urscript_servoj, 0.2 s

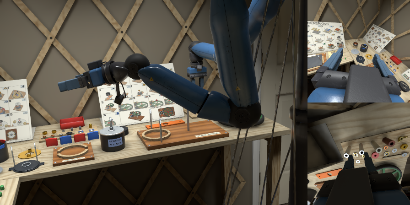R joints 25 38 56 0 -94 12, 602 -455 119, 0 0 -100, -59 -80 0, 34. L joints 25 -17 137 1 -42 -1, 481 405 340, 89 41 -21, 42 -91 0, 94. Torso joints 792. Base. Camera -380 986 531, 65 -72 -26, -75 -66 -7
servoj([0.4330, 0.6701, 0.9757, 0.0019, -1.6443, 0.2028]) # right
rq_move(163) # right
servoj([0.4425, -0.2915, 2.3925, 0.0135, -0.7367, -0.0110]) # left
rq_move(0) # left
set_torso([0.792])
set_base([0.000, 0.000, 0.0000])

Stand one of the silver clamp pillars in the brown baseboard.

servoj([0.4177, 0.6913, 0.9156, 0.0002, -1.6057, 0.2430]) # right
servoj([0.4423, -0.2927, 2.3939, 0.0133, -0.7367, -0.0109]) # left
